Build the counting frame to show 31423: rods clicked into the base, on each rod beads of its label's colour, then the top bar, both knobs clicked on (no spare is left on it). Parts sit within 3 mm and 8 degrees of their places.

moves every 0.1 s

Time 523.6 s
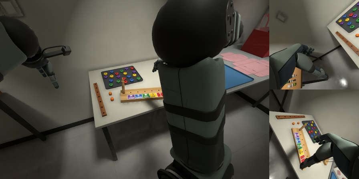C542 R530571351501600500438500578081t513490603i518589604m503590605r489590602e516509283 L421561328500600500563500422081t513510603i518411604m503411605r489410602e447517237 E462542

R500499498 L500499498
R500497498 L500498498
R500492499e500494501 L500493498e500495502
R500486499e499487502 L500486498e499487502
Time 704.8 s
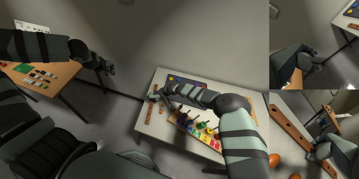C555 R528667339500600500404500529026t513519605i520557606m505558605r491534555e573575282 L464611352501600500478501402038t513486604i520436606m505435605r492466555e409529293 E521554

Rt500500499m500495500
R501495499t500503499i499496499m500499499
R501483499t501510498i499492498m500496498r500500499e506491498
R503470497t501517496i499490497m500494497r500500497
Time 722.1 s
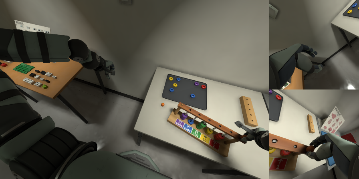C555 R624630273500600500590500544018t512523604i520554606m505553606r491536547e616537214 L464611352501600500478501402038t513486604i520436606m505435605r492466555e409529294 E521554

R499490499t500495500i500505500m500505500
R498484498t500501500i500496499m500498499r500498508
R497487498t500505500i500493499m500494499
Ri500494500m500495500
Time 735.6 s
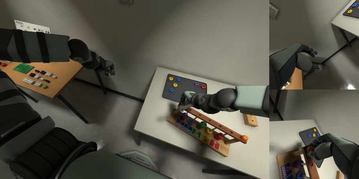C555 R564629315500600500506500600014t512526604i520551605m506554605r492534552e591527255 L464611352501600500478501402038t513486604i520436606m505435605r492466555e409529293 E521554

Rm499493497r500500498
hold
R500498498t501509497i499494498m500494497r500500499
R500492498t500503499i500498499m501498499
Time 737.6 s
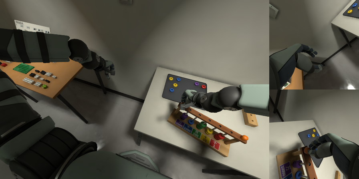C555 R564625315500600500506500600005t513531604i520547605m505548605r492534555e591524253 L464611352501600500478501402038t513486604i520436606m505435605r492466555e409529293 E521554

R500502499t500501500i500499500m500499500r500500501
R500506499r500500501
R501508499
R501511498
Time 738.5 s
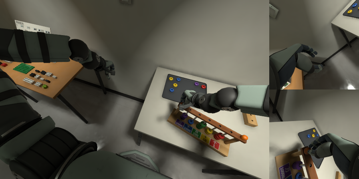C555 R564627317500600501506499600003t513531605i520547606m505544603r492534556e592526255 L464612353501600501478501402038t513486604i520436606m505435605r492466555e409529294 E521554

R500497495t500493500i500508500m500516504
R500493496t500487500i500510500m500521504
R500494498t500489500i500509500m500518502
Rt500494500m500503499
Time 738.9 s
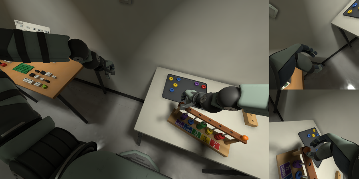C555 R564625315500600499506501600028t513520605i520557606m505564607r492534556e591524253 L464611352501600500478500402038t513486604i520436606m505435605r492466555e409529293 E521554

Rm500496498
hold
R501502500t500501500
R500507500m500499500
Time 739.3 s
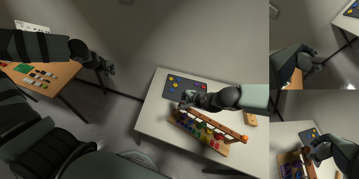C555 R564626315500600500506500600029t513518605i520559606m505561605r492534556e591525253 L464611352501600500478501402038t513486604i520436606m505435605r492466555e409529293 E521554

R500510500m500499500
R500510500
R501508499t500504500i500496500m500497500
R501505498t500505500i500494500m500495500
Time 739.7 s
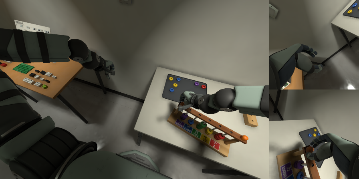C555 R564630316500600499506501600027t513520605i520559606m505559605r492534556e591527256 L464611352501600500478501402038t513486604i520436606m505435605r492466555e409529293 E521554

R500503498t500505500i500494500m500495500
R500501499t500505500i500494500m500495500
Rt500504500i500498500m500495500
R500498499t500503499i500498499m500499499r500500499
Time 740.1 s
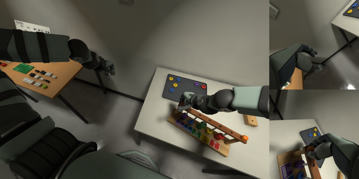C555 R564631316500600499506501600017t513524605i520553606m505554606r492534556e591528256 L464611352501600500478501402038t513486604i520436606m505435605r492466555e409529293 E521554

Rt500508497i499496498m500498498r500500498
Rt501513496i499493498m500496498r500500497
Rm500494498
Ri499493498r500500498
Rt501512496r500500498
Rt501506498i499497499m500497499r500500499
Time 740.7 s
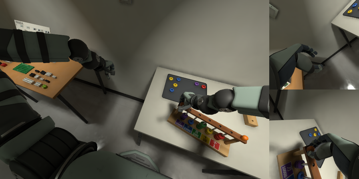C555 R564631315500600499506501600016t513525604i520552605m506554605r492534552e591528256 L464611352501600500478501402038t513486604i520436606m505435605r492466555e409529293 E521554

R501499499t500501500i500501500m500501500r500500501
Rt500499500
Ri500501500m500501500
R500500499i500501500m500501500
Rt500499500i500501500m500502500
Rt500496500i500505500m500505500
Rt500495500i500505500m500504500r500500501
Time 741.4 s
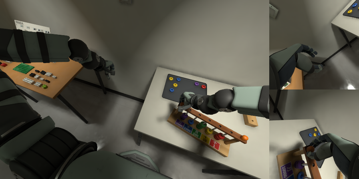C555 R564631316500600500506500600022t513522604i520556606m506557605r492534553e591528256 L464611352501600500478501402038t513486604i520436606m505435605r492466555e409529293 E521554

Rr500500502
R500497498t500499500i500501500m499500500
R500487498t500497500i500503500m500503500
R500474498t500494500i500507500m500506500
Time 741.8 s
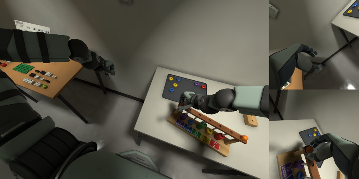C555 R564628315500600500506500600029t513518604i520560606m505560605r492534555e591526255 L464611352501600500478500402038t513486604i520436606m505435605r492466555e409529293 E521554

R498463494t500491500i500510500m500509500e500480477
R496456488t500489500i500511500m500510500e499476470
R493458479t500490500i500510500m500510500
R490465473t500493500
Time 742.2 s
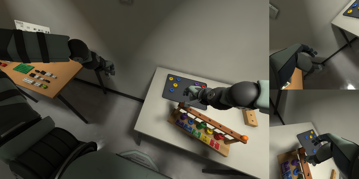C555 R562612311500600500507500600053t512507605i520573606m506572605r492534555e590516243 L464611352501600500478501402038t513486604i520436606m505435605r492466555e409529293 E521554

R490476472500500500500
R491487476
R496495486
hold
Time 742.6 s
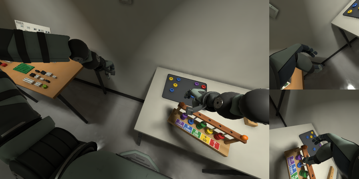C555 R559605302500600500507500600060t512503605i520576606m506575605r492534555e588511234 L464611352501600500478501402038t513486604i520436606m505435605r492466555e409529294 E521554

R500500499
hold
hold
hold
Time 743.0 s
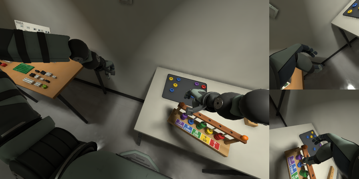C555 R558605302500600500507500600060t512503605i520576606m506575605r492534555e588511234 L464612352501600500478501402038t513486604i520436606m505435605r492466555e409529294 E521554

hold
hold
hold
hold
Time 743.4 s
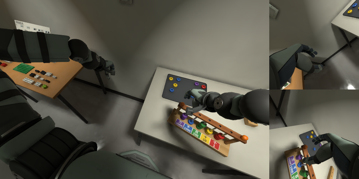C555 R558605302500600500507500600060t512503605i520576606m506575605r492534555e588511234 L464612352501600500478501402038t513486604i520436606m505435605r492466555e409529294 E521554

hold
hold
hold
hold
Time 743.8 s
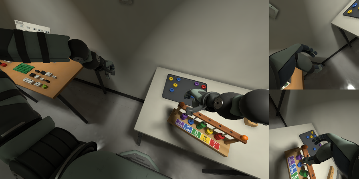C555 R559605302500600500507500600060t512503605i520576606m506575605r492534555e588511234 L464612352501600500478501402038t513486604i520436606m505435605r492466555e409529294 E521554

done
